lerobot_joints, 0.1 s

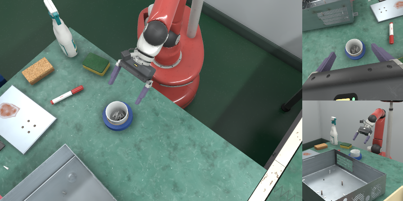R joints 36 -14 13 105 -20 45 -148, 462 -211 140, 54 -53 -66, -70 -71 0, 110. Torso joints 195. Camera 911 -165 1047, -41 4 -91, 10 99 0
{"j1.pos": 35.7, "j2.pos": -13.6, "j3.pos": 13.3, "j4.pos": 104.5, "j5.pos": -20.1, "j6.pos": 44.6, "j7.pos": -148.3, "grip.pos": 100, "t1.pos": 194.6}

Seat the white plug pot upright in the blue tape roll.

{"j1.pos": 35.1, "j2.pos": -14.2, "j3.pos": 12.9, "j4.pos": 102.5, "j5.pos": -19.4, "j6.pos": 47.3, "j7.pos": -149.2, "grip.pos": 100, "t1.pos": 194.6}
